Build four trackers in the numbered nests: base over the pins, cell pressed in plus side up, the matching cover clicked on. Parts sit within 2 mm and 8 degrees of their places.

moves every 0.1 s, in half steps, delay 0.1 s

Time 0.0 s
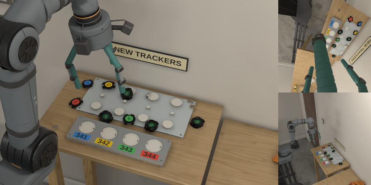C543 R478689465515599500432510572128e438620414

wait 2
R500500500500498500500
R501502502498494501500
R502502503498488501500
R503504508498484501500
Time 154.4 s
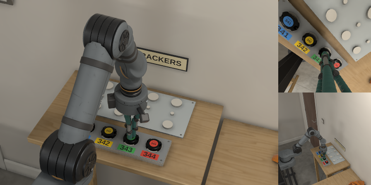C543 R495764483500600500535500594002e480642451

R489442498517488493540
R478424493531480486540
R468416488538474481540
R464420486537474479540
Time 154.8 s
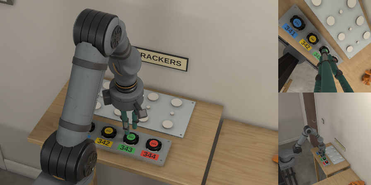C543 R492750483506598518524481595031e472629434

R469436490529480482540
R478456493520486486540
R488478496510492493540
R496494498502498499540
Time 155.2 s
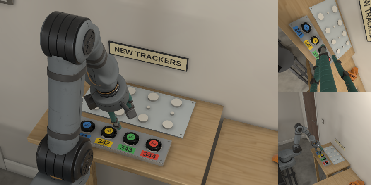C543 R486738480514592538508461592062e464623421

R503502501498500501539
R501502502
hold
hold
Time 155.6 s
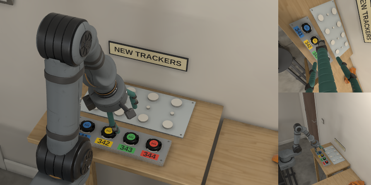C543 R486737480514591539507460592098e463622420

hold
hold
hold
hold
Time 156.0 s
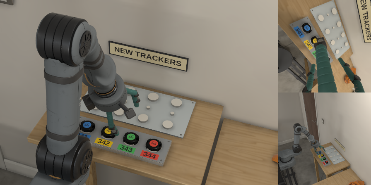C543 R486737480514591538507460592110e463622420

hold
hold
hold
hold
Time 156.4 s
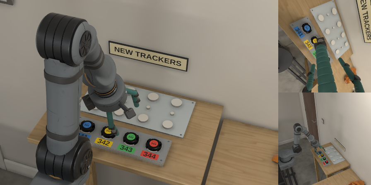C543 R486737480514591538507460592110e463622420

hold
hold
hold
hold
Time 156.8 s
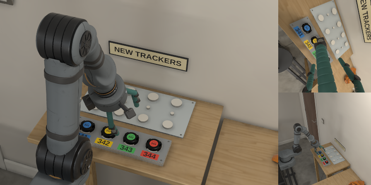C543 R486737480514591538507460592110e463622420

done
